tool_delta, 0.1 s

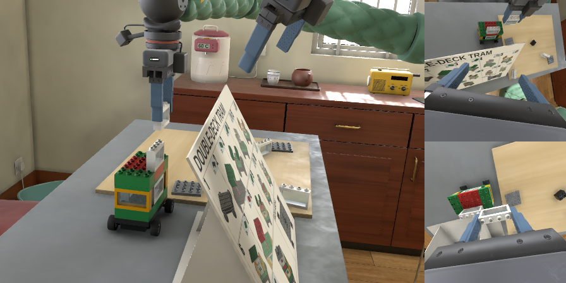R -85 238 941, 1 100 0, 17 0 99, 63. L 87 92 749, -32 87 38, 54 -16 83, 110. Base. Camera 440, 2 30 95, 100 -5 0

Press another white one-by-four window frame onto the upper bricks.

R524454503500501501487 B500500500
